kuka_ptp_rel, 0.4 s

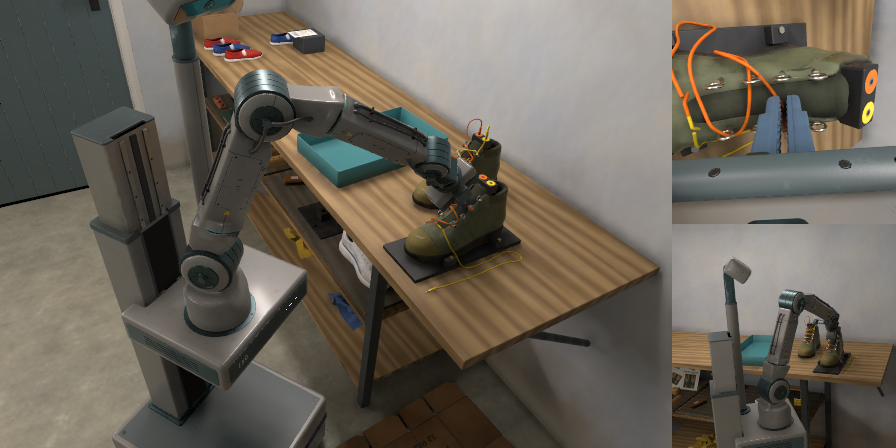R joints -22 15 18 105 31 28 -134, 480 408 142, 26 60 -76, 42 64 65, 5. Torso joints 375. Base. Camera 645 -578 820, -35 70 -62, 88 48 4

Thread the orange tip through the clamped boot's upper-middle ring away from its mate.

PTP_REL {A1 -0.34, A2 0.19, A3 -0.38, A4 -0.04, A5 -0.91, A6 -0.62, A7 0.74}
GRIP(0.0)
